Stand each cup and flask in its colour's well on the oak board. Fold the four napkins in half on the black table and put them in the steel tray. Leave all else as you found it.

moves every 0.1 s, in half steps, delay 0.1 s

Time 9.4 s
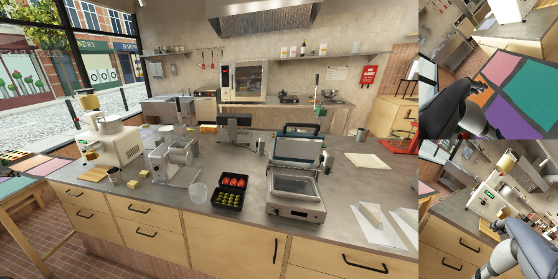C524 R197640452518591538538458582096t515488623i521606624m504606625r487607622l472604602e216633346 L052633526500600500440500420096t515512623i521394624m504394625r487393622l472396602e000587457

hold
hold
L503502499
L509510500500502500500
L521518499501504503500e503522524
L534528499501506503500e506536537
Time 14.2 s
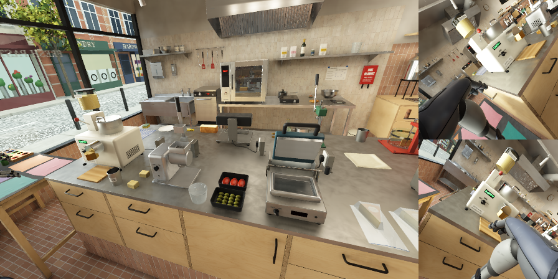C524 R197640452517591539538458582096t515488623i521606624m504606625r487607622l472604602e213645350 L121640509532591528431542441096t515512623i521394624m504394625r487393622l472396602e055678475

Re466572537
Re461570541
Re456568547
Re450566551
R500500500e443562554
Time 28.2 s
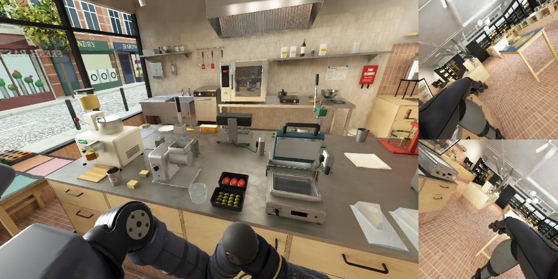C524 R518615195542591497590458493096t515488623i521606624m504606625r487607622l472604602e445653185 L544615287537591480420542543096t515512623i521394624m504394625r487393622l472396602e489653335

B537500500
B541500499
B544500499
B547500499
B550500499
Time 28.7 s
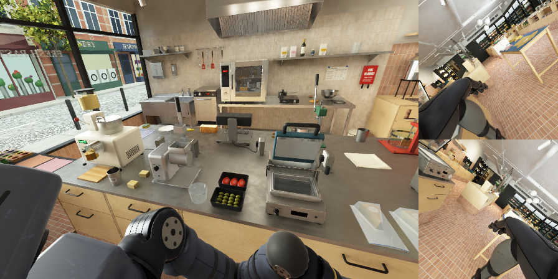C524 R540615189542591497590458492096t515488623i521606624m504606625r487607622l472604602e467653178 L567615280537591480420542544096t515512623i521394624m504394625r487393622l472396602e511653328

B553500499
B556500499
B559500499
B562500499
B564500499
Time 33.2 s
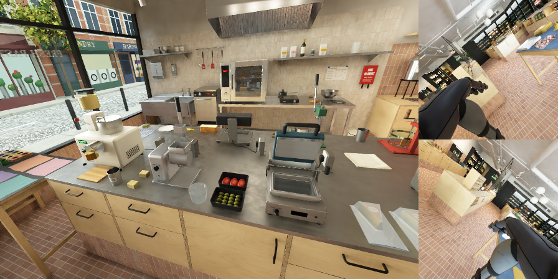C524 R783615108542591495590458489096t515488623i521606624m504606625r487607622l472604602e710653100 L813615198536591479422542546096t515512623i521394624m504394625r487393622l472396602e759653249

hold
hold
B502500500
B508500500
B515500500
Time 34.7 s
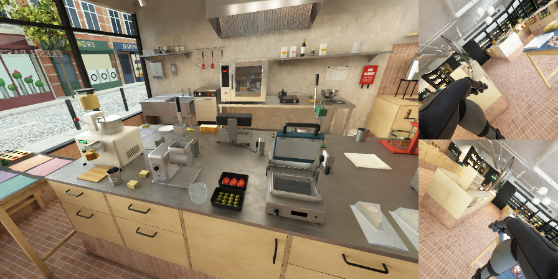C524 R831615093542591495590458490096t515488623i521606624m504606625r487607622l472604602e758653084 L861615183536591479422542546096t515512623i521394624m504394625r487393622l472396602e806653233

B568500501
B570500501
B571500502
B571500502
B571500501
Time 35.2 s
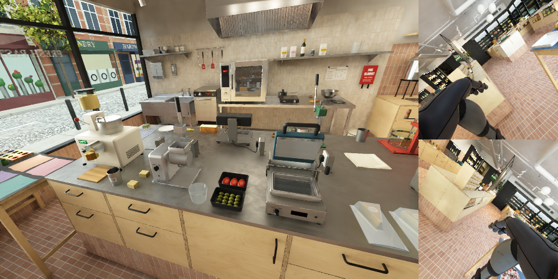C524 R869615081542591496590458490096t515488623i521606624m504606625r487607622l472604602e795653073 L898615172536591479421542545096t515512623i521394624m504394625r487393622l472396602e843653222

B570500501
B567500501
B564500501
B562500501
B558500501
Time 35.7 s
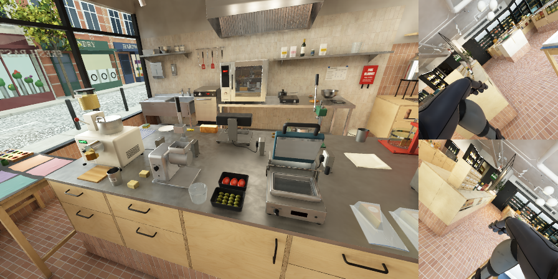C524 R904615070542591496590458491096t515488623i521606624m504606625r487607622l472604602e830653061 L933615161536591479421542545096t515512623i521394624m504394625r487393622l472396602e878653211

B553500501
B549500501
B544500501
B537500501
B531500500
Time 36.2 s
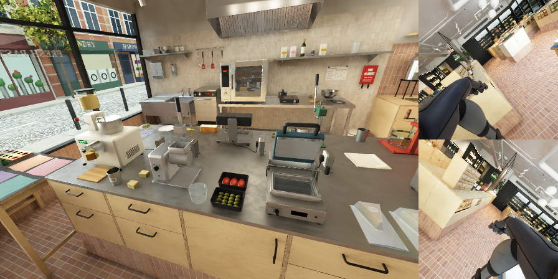C524 R929615063542591496590458491096t515488623i521606624m504606625r487607622l472604602e855653054 L958615153536591479421542545096t515512623i521394624m504394625r487393622l472396602e903653203

B525500500
B518500500
B511500500
hold
B503500503
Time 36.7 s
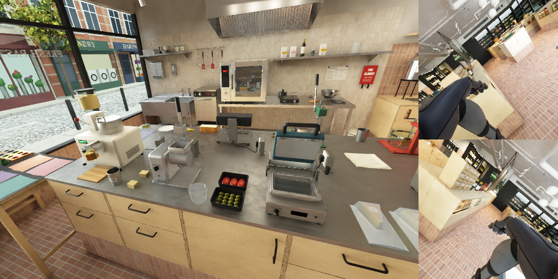C524 R938615060542591496590458491096t515488623i521606624m504606625r487607622l472604602e864653051 L966615151536591479421542545096t515512623i521394624m504394625r487393622l472396602e911653201

B506500507
B512500512
B517501517
B523501522
L504502502 B528501525
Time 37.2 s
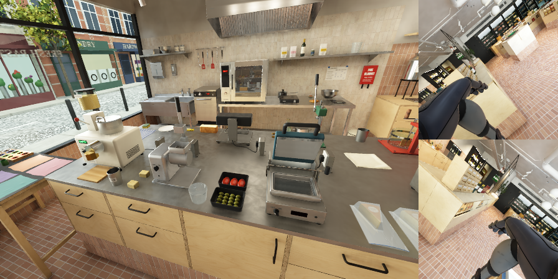C524 R949615064542591498590458496096t515488623i521606624m504606625r487607622l472604602e876653051 L972615156538591481419542540096t515512623i521394624m504394625r487393622l472396602e915653203

B532501529
R502500501 B536501535
B541502539
B545502543
B549502545
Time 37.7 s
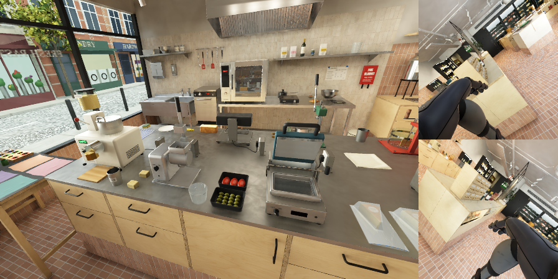C524 R979615077542591504590458509096t515488623i521606624m504606625r487607622l472604602e909653054 L990615171540591487414542529096t515512623i521394624m504394625r487393622l472396602e926653209

L501500503 B553503549
R501500503 B556503554
B559503555
B562504558
B565504562
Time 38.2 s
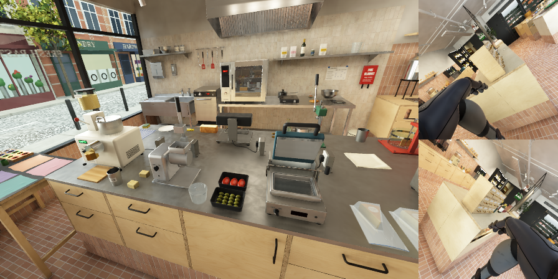C524 R999615104540591513586458527096t515488623i521606624m504606625r487607622l472604602e958653066 L999615198542591496410542510096t515512623i521394624m504394625r487393622l472396602e941653222

B567504562
B568504564
B570505567
B572505568
B572505567
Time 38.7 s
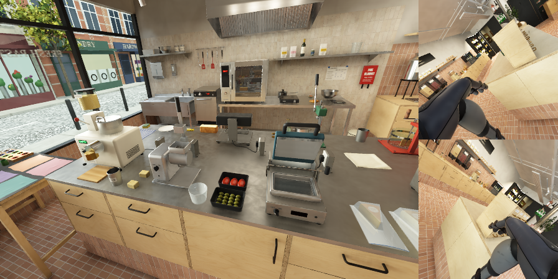C524 R999615147536591523576458549096t515488623i521606624m504606625r487607622l472604602e999653095 L999615236542591506410542487096t515512623i521394624m504394625r487393622l472396602e956653241

B572505568
B573505568
B573505568
B572505568
B571505567
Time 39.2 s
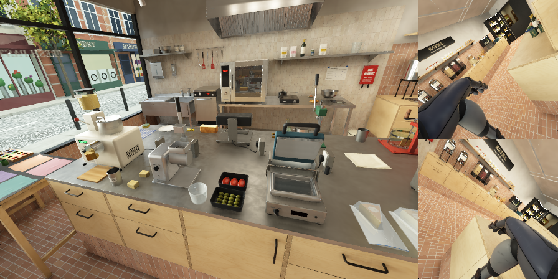C524 R999615203528591532561458567096t515488623i521606624m504606625r487607622l472604602e999653138 L999615279538591517417542463096t515512623i521394624m504394625r487393622l472396602e965653264

B570505565
B569505564
L497500501 B566505562
B564504559
B561504555
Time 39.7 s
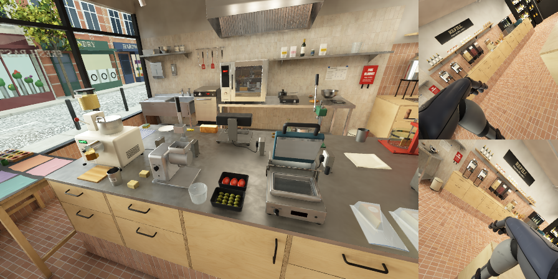C524 R999615261519591538542458580096t515488623i521606624m504606625r487607622l472604602e999653189 L999615321533591526429542443096t515512623i521394624m504394625r487393622l472396602e968653288

B558504553
B555503550
B552503545
B548502542
B544502538
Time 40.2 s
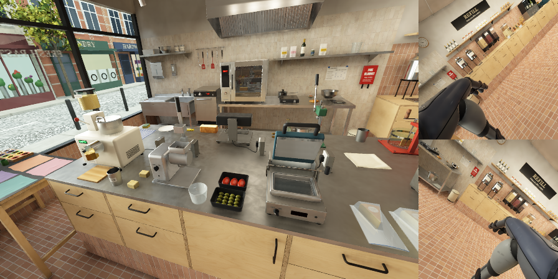C524 R999615308511591541525458587096t515488623i521606624m504606625r487607622l472604602e999653234 L999615352527591532442542430096t515512623i521394624m504394625r487393622l472396602e965653306

L499498497 B540502535
B535501530
R499498497 B531501524
L500498496 B526501521
B521501517
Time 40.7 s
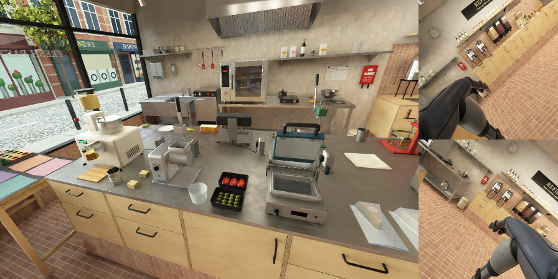C524 R999615338506591542513458590096t515488623i521606624m504606625r487607622l472604602e999653264 L999615370523591535451542423096t515512623i521394624m504394625r487393622l472396602e962653318

R500498496 L502498496 B516500512
B512500508
B507500505
B503500503
B505500502
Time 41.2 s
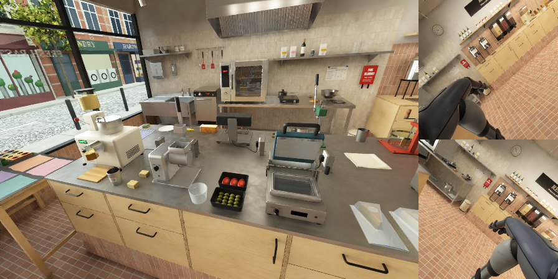C524 R999615345505591542511458590096t515488623i521606624m504606625r487607622l472604602e999653272 L999615376522591536453542422096t515512623i521394624m504394625r487393622l472396602e962653322

R499500497 B513500502
B521500501
L502506510 B529500498
B536500496
B543500496
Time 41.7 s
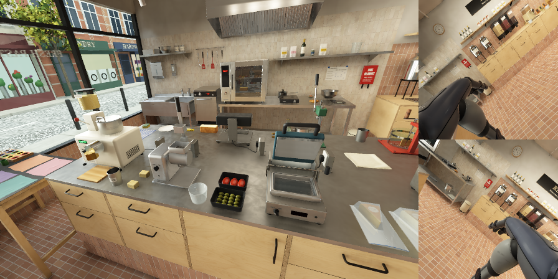C524 R999615358505591542510458590096t515488623i521606624m504606625r487607622l472604602e999653285 L999615388521591536454542422096t515512623i521394624m504394625r487393622l472396602e965653333

B548500496
B554499496
B559499496
B563499498
B566499499
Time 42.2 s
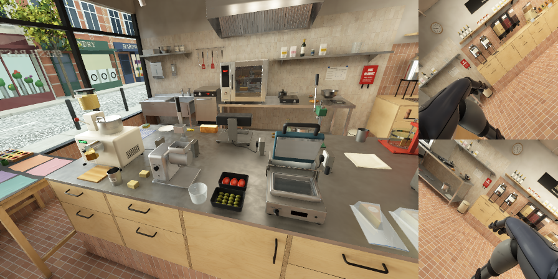C524 R999615387505591542511458590096t515488623i521606624m504606625r487607622l472604602e999653313 L999615417521591536454542422096t515512623i521394624m504394625r487393622l472396602e975653363

B568499499
B569499500
B570499500
B570499501
B568500502
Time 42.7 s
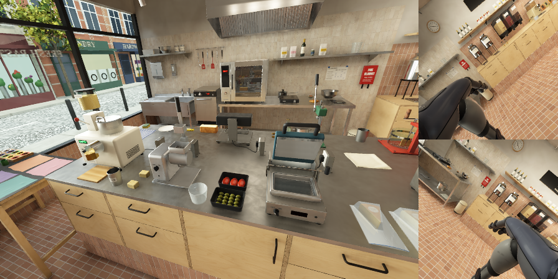C524 R999615423505591542511458590096t515488623i521606624m504606625r487607622l472604602e999653349 L999615453522591536454542422096t515512623i521394624m504394625r487393622l472396602e988653400

B565500502
B562500500
B559500500
B554500501
B549500500
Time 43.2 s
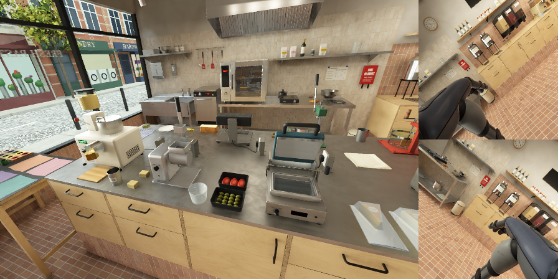C524 R999615456505591542511458590096t515488623i521606624m504606625r487607622l472604602e999653382 L999615486521591536454542422096t515512623i521394624m504394625r487393622l472396602e998653431

B543500500
B536500500
B528500500
B521500500
B513500500
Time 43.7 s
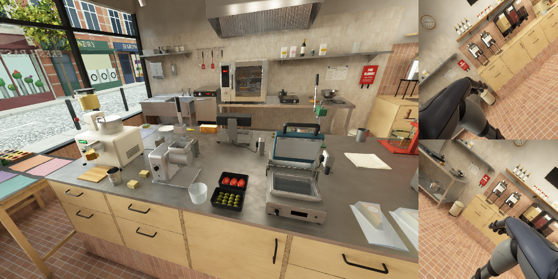C524 R999615473505591542511458590096t515488623i521606624m504606625r487607622l472604602e999653399 L999615503521591536454542422096t515512623i521394624m504394625r487393622l472396602e999653449

B505500501
hold
hold
hold
hold
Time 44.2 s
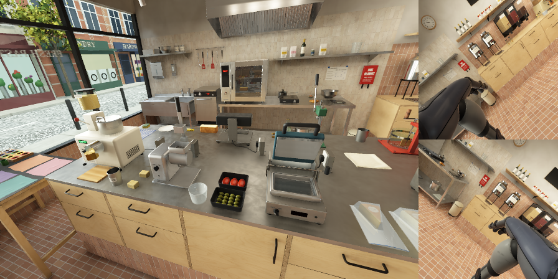C524 R999615474505591542511458590096t515488623i521606624m504606625r487607622l472604602e999653400 L999615504521591536454542422096t515512623i521394624m504394625r487393622l472396602e999653450

hold
hold
hold
hold
B503500500
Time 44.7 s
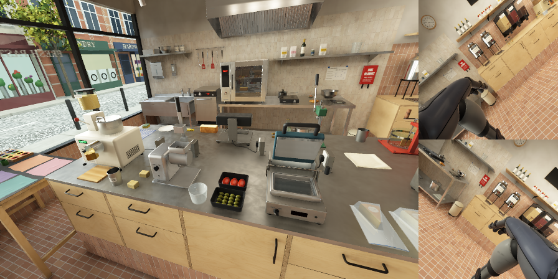C524 R999615474505591542511458590096t515488623i521606624m504606625r487607622l472604602e999653401 L999615504521591536454542422096t515512623i521394624m504394625r487393622l472396602e999653450

B509500500
B516500500
B523500500
B529500499
B535500499
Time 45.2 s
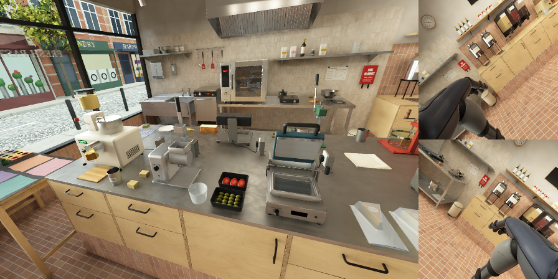C524 R999615484505591542510458590096t515488623i521606624m504606625r487607622l472604602e999653410 L999615513521591536454542422096t515512623i521394624m504394625r487393622l472396602e999653459

B541500499
B547500500
B552500500
B556500500
B560500500
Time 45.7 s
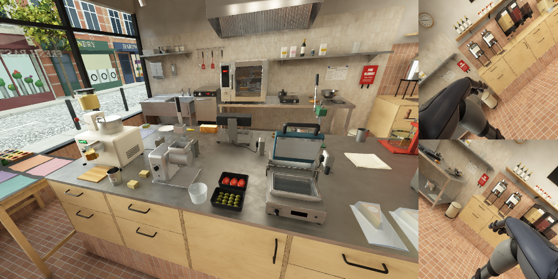C524 R999615509505591542511458590096t515488623i521606624m504606625r487607622l472604602e999653435 L999615539521591536454542422096t515512623i521394624m504394625r487393622l472396602e999653485

B564500500
B567500500
B569500500
B570500500
B571500500
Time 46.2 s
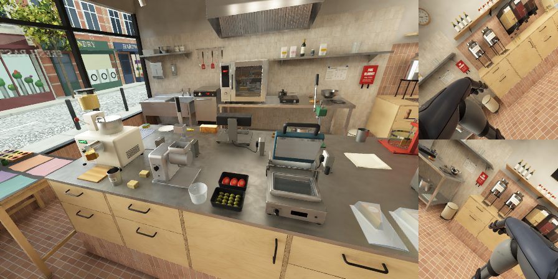C524 R999615544505591542511458590096t515488623i521606624m504606625r487607622l472604602e999653471 L999615574521591536454542422096t515512623i521394624m504394625r487393622l472396602e999653520

B571500500
B570500500
B569500500
B568500500
B566500500
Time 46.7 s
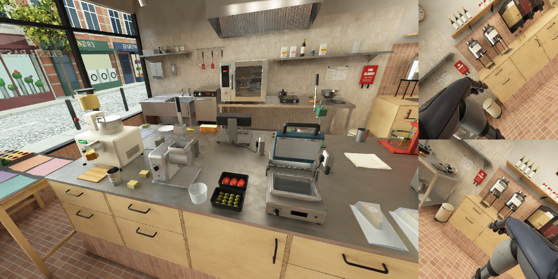C524 R999615581505591542511458590096t515488623i521606624m504606625r487607622l472604602e999653508 L999615611521591536454542422096t515512623i521394624m504394625r487393622l472396602e999653557

B562500501
B558500501
B554500500
B550500500
B545500500
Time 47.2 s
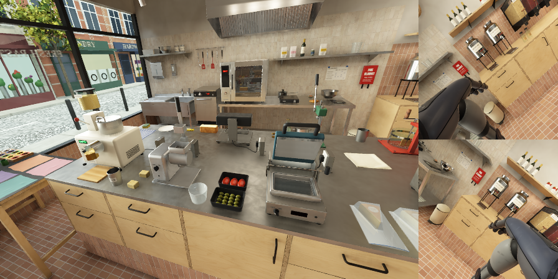C524 R999615612505591542510458590096t515488623i521606624m504606625r487607622l472604602e999653538 L999615641521591536454542422096t515512623i521394624m504394625r487393622l472396602e999653587

B539500500
B532500500
B526500500
B520500500
B513500500
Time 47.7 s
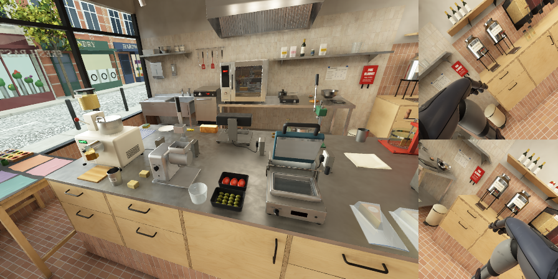C524 R999615628505591542510458590096t515488623i521606624m504606625r487607622l472604602e999653554 L999615658521591536454542422096t515512623i521394624m504394625r487393622l472396602e999653603

B506500500
B503500502
B505500505
B510500510
B515500515
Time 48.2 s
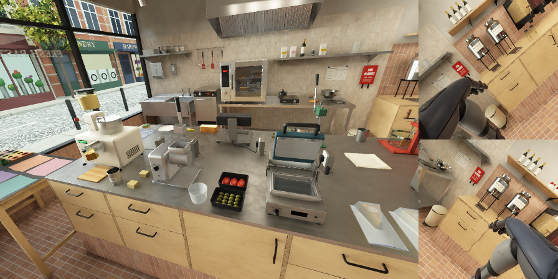C524 R999614631504590543509457590096t515488623i521606624m504606625r487607622l472604602e999653559 L999614660521591537455542421096t515512623i521394624m504394625r487393622l472396602e999653606

B520500520
B526501525
R499500502 L497500501 B530501529
B534501532
B539501536
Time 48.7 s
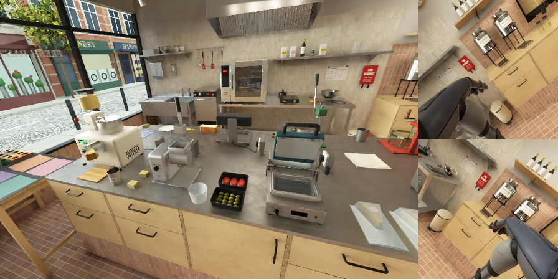C524 R999615654500591542500458591096t515488623i521606624m504606625r487607622l472604602e999653582 L999615673517591539463542417096t515512623i521394624m504394625r487393622l472396602e999653614

B543502541
R498502504 B547502545
B551502547
B555503551
B558503555
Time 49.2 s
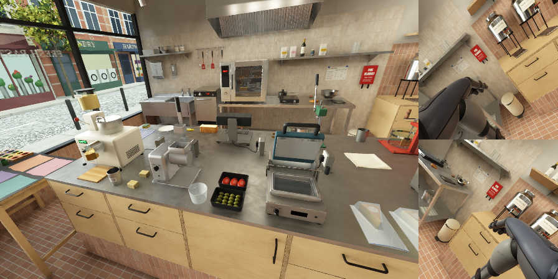C524 R999615692492591542484458589096t515488623i521606624m504606625r487607622l472604602e999653624 L999615694510591541479542412096t515512623i521394624m504394625r487393622l472396602e999653628

B560503556
B563504559
R497498501 B566504563
B568504563
L496502500 B569504564
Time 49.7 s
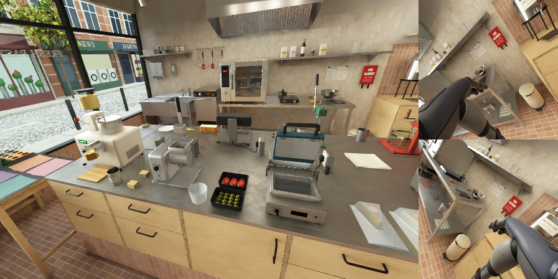C524 R999615736483591539464458583096t515488623i521606624m504606625r487607622l472604602e999653677 L999615716500591542500542409096t515512623i521394624m504394625r487393622l472396602e999653644

B570505566
B572505568
B573505568
B573505568
B573505568
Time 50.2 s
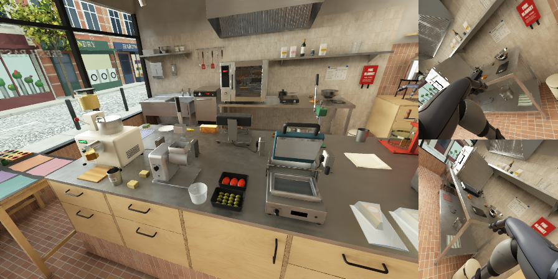C524 R999615775473591533443458570096t515488623i521606624m504606625r487607622l472604602e999653729 L999615730489591541524542412096t515512623i521394624m504394625r487393622l472396602e999653656

B573505567
B572505567
B571505567
B570505565
R499500497 B569505563
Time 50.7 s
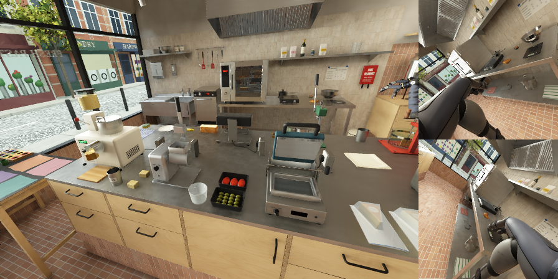C524 R999615798465591524426458553096t515488623i521606624m504606625r487607622l472604602e999653770 L958615733479591536546542422096t515512623i521394624m504394625r487393622l472396602e981653663

B566505561
B564504559
B561504556
B559504554
L501498498 B556503550
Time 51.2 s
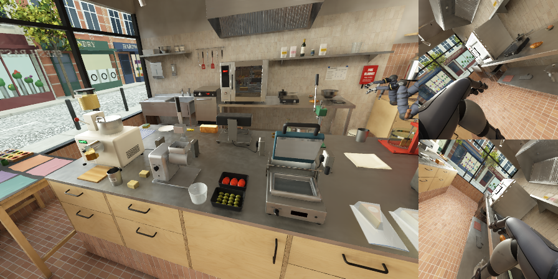C524 R972615806461591516416458534096t515488623i521606624m504606625r487607622l472604602e999653794 L920615726471591530563542435096t515512623i521394624m504394625r487393622l472396602e959653663

B552503545
B548503543
B544502539
R504498497 B540502534
B536502531
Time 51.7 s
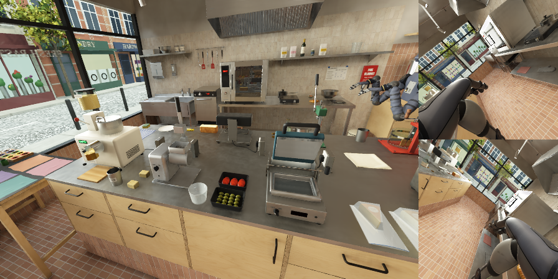C524 R931615803459591509411458519096t515488623i521606624m504606625r487607622l472604602e999653804 L893615715466591525574542447096t515512623i521394624m504394625r487393622l472396602e943653660

L502500501 B532501526
B527501520
R504498500 B522501516
R506498501 L504498500 B518501512
B513500508
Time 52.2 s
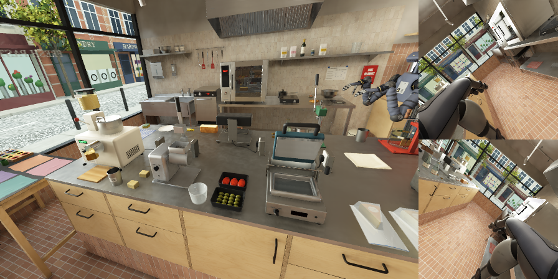C524 R910615798458591505410458511096t515488623i521606624m504606625r487607622l472604602e984653807 L880615708464591521578542454096t515512623i521394624m504394625r487393622l472396602e934653658

B507500505
L504498502 B503500503
B505500503
B512500502
B522500500
